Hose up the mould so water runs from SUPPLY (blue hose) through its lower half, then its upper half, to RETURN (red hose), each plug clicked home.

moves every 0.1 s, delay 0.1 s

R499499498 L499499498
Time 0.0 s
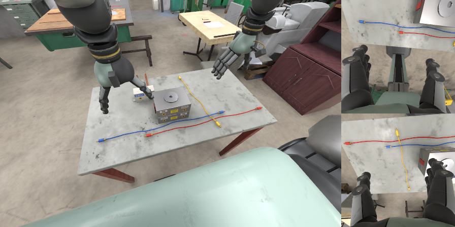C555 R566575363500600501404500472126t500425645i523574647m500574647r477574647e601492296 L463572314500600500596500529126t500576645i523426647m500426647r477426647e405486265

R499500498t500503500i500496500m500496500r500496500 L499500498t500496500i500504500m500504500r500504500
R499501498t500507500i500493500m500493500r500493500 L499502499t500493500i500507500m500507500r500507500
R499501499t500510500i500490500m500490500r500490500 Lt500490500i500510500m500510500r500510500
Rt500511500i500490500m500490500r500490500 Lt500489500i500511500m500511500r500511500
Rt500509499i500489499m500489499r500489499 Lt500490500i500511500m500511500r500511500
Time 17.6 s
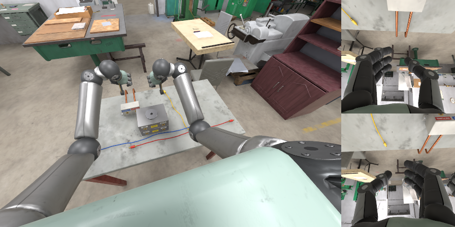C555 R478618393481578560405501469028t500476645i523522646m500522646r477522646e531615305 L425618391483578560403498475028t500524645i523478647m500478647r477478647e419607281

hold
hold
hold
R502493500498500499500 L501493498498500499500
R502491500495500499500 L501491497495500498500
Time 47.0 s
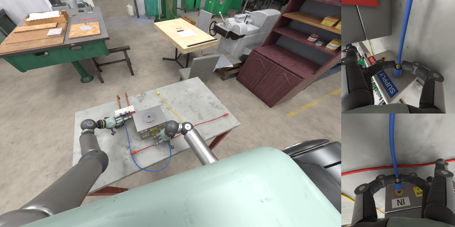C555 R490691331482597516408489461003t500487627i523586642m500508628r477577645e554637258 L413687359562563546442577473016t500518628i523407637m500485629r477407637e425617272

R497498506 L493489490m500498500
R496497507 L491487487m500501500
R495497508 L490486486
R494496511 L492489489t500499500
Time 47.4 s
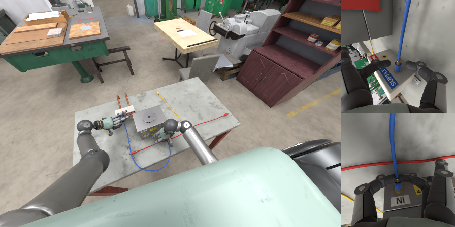C555 R489691333482597515408489461003t500487627i523586642m500508629r477577645e553637260 L410683356562563547441577473029t500524629i523398630m500477630r477397629e426617273

R493495511 L495493494
R493495511 L497496497
L499499499
R498497504 Le502500502
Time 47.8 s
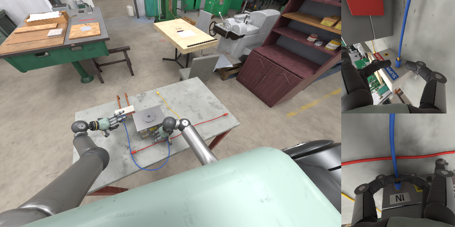C555 R487691336483597515408490461003t500487628i523586642m500508629r477577645e550637264 L407679354562563547441577474028t500524629i523398629m500478630r477397629e425615276

R500498501
R502500498
R503500495
R502500495
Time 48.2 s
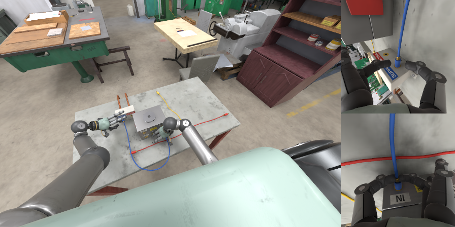C555 R488691335482597516408489461003t500487628i523586642m500508629r477577645e552637262 L407680353562563546442577473028t500523629i523398629m500478630r477397629e426615275

hold
hold
hold
hold
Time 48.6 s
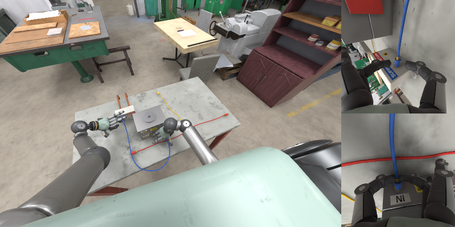C555 R489691335482597516408489461003t500487628i523586642m500508629r477577645e553637261 L408680353562563546442577473028t500523629i523398629m500478630r477397629e427615275

L501498498
L502497497
hold
hold
hold
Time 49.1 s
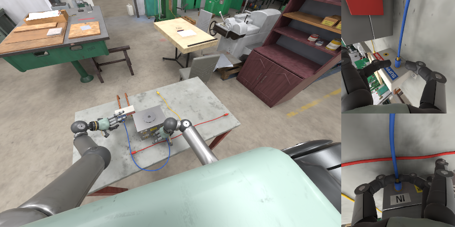C555 R489691335482597516408489461003t500487628i523586642m500508629r477577645e552637261 L408679352562563547442577474028t500523629i523398629m500478630r477397629e428615275

R502500497t500515490i500502499m500478484r500503499 L501496498
R501500497t500505496i500507495m500491493r500512494 L501493498499500501500
R501499497t500493501i500511492m500508500r500518490 L500490499
Rt500490501m500514502r500514492 L500488500500499501500e508495507
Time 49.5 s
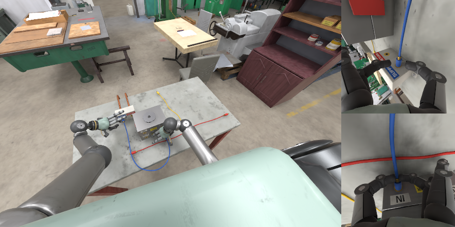C555 R488691335482597516408489461006t500486628i523590639m500509629r477587641e552637261 L408677353561564546441576473028t500523629i523398629m500478630r477397629e428614277

Rt500489501i500509493m500516502r500513491 L497487500499498502500e514494508
R501498499m500511502r500509493 L497486501498498503500e512494507
R503492497t500496501m500504501r500507494 L494486502498497504500
R504485495t500499500r500504496 L492487503497496505500
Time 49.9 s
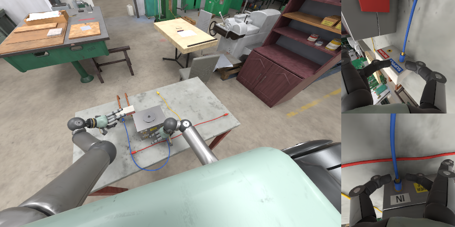C555 R489690335482597516409489461029t500476629i523596635m500523631r477599632e552637261 L406673354558567547439574470028t500523629i523398629m500478630r477397629e433612280

R504478491500503500500i500504497m500499500 L490486503497496505500
R503474487500507499500r500503497 L490485504497496505500
R502482481500512499500i500504497 L490483504497495505500
R501494475500516499500i500504496r500504496 L490483504497495505500
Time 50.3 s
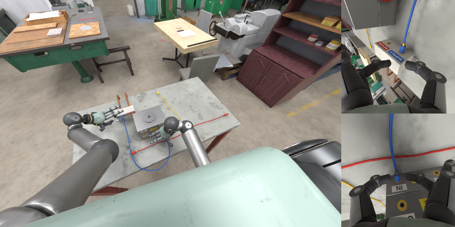C555 R490680329484597517405489471029t500476628i523599632m500522631r477599632e544637250 L401666356548574547436566461028t500523629i523398629m500478630r477397629e437611281

R502501471500517499500r500504496 L491484505497495505500
R502502470500518500500i500504497 L492486506496495506500
R502499471500518500500 L492488505496496505500
R502497471499518500500 L492489504497496504500
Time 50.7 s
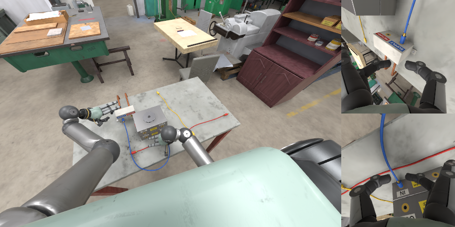C555 R490681318490597521401491494029t500476629i523600631m500522631r477599632e555637249 L397661358540580545434559454028t500523629i523398629m500478630r477397629e436611281

R502495473499517500500i500501499 L493491502497496504500
R502495475499517500500 L495492501497496504500
R501496477499517500500e506499499 L497493501498497503500
R501496479499517500500e503500500 L498494501498498503500
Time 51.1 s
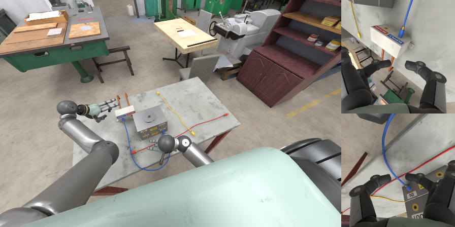C555 R491679307496597522402491520029t500476629i523602629m500522631r477599632e564637248 L394658360532584544434553447028t500523629i523398629m500478630r477397629e435612280

R500496481499516500500e502500501 L498494500498498503500
R500496483499515500500e501500501 L498495500499498502500
R500497487500512500500e499500501 L499496500499498501500
R500499490500509500500e498500500 L500497499499498501500
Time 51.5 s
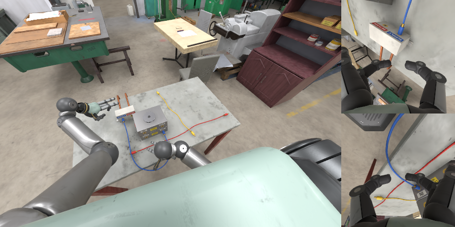C555 R491677300501598522410491542029t500476629i523602629m500522631r477599632e566637248 L392656360528586542433549444028t500523629i523398629m500478630r477397629e435613279

R500499494499507500500e497500500 L500498499
R500499496499504500500e497501500 L500499499500500501500
R501499498500502500500e498501500
hold
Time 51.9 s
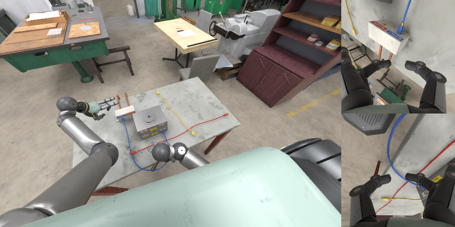C555 R491677298503598521414492550029t500476629i523602629m500522631r477599632e566636248 L392656361527587542433548443028t500523629i523398629m500478630r477397629e435613279

hold
hold
R500500499
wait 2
L500499500
hold
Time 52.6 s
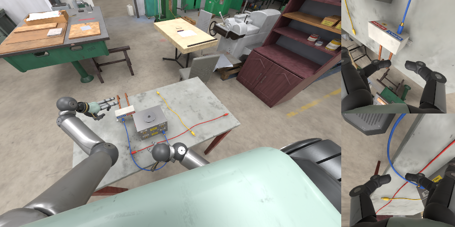C555 R491677298503598522414492550029t500476629i523602629m500522631r477599632e566637248 L392656361527587542433548443028t500523629i523398629m500478630r477397629e435613279

hold
hold
B502498497
B509492486
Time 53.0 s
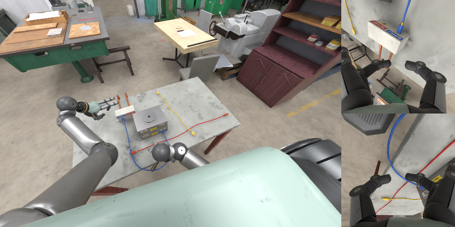C555 R491677298503598522414492550029t500476629i523602629m500522631r477599632e566637248 L392656361527587542433548443028t500523629i523398629m500478630r477397629e435613279

B519483471
B528473457
B535465445
B541459436
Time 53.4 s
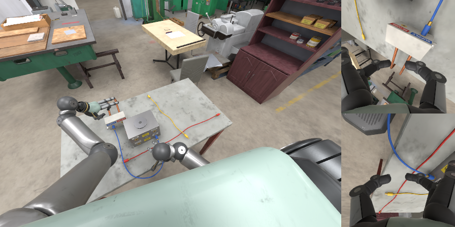C554 R492677299504597522414492550029t500476629i523602629m500522631r477599632e566637249 L393656362527586542434549443028t500523629i523398629m500478630r477397629e433614276

B542457432
B543455429
B541458432
B539461437
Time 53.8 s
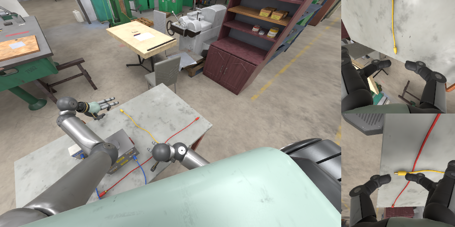C555 R491677297503598521414492551029t500476629i523602629m500522631r477599632e564636246 L392656360527587542433548443028t500523629i523398629m500478630r477397629e432613273

B533467447
B526475459
B517483472
B508492487
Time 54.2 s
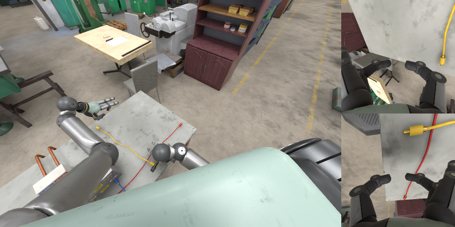C555 R490677296503598521414492550029t500476629i523602629m500522631r477599632e564636245 L392656360526587541433547443028t500523629i523398629m500478630r477397629e432613274

hold
hold
hold
hold
